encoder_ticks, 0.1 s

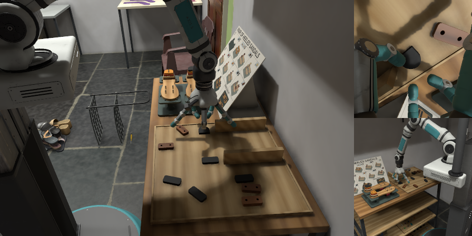R joints -3 54 102 0 24 -71, 569 31 850, 0 0 -100, 28 96 0, 48, tips 0 -32 133, 113 -37 129, 19 26 133, -18 26 133, -110 -36 132. Torso joints 815. Base. Camera 297 -762 1442, 17 81 -56, 97 -24 -4
2009,2665,3207,2052,2320,1242,48,0,-32,133,113,-37,129,19,26,133,-18,26,133,-110,-36,132,815,0,0,2048

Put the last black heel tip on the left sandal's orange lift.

2014,2693,3190,2048,2307,1242,48,0,-33,133,112,-36,130,19,26,133,-18,26,132,-114,-37,128,815,0,0,2048
